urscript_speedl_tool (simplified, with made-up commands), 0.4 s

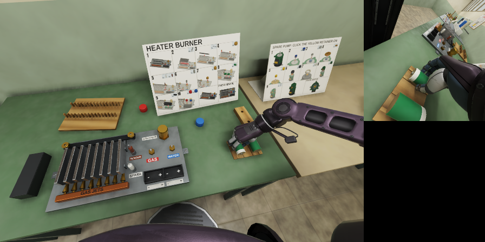R 223 502 249, 0 100 0, -98 0 -19, 28, tips 12 22 106, 20 62 106, 3 63 105, -8 34 56, -18 33 50. Base. Camera 531, 0 80 59, 100 0 0

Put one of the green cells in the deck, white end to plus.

speedl(in_tool([0.001, 0.007, -0.063, 0.00, 0.00, -0.06]), a=5)
rq_move(213)
set_thumb([0.000, 0.000, 0.000])
set_index([0.000, 0.000, 0.000])
set_middle([0.000, 0.000, 0.000])
set_ring([0.000, 0.000, 0.000])
set_little([0.000, 0.000, 0.000])
set_base([0.000, 0.000, 0.000])
